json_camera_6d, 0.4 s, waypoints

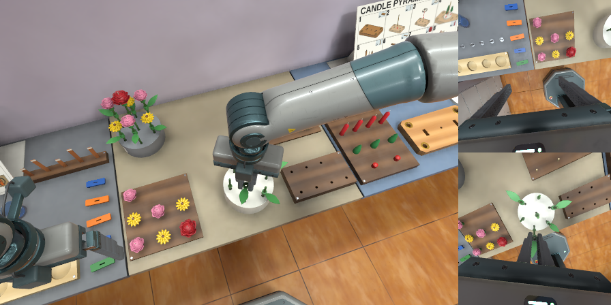R 41 76 646, 3 49 87, 97 19 -14, 13. L -281 215 516, 3 48 87, 96 -27 12, 128. Base. Camera 793, -2 -48 -88
{"right": {"position": [0.041, 0.076, 0.646], "rotation": [0.231, -0.853, 0.468, 0.972, 0.187, -0.139], "gripper": 0.013}, "left": {"position": [-0.281, 0.215, 0.516], "rotation": [-0.293, -0.833, 0.469, 0.956, -0.269, 0.120], "gripper": 0.128}, "base": [0.000, 0.000, 0.000]}

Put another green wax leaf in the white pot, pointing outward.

{"right": {"position": [0.042, 0.080, 0.658], "rotation": [0.232, -0.853, 0.467, 0.972, 0.188, -0.138], "gripper": 0.009}, "left": {"position": [-0.281, 0.215, 0.516], "rotation": [-0.293, -0.833, 0.470, 0.956, -0.269, 0.119], "gripper": 0.128}, "base": [0.000, 0.000, 0.000]}
